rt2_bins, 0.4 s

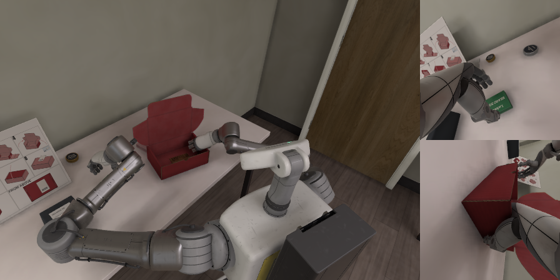R 685 -122 803, 69 -8 -72, 6 100 -5, 3, tips 17 42 133, 24 61 134, 6 62 134, -11 63 130. L 656 327 855, 6 -7 -100, -80 -59 -1, 67, tips 12 -10 134, 25 -93 135, 6 -93 135, -11 -93 132. Base. Camera -258 470 1748, 64 -45 -62, -52 -85 9

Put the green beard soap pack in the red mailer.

0 128 128 128 128 128 128 255 128 128 128 128 127 127 128 127 127 128 128 128 127 131 99 127 128 124 90 128 128 128 128 128 128 128 128 128 128 128 128 128 128 128
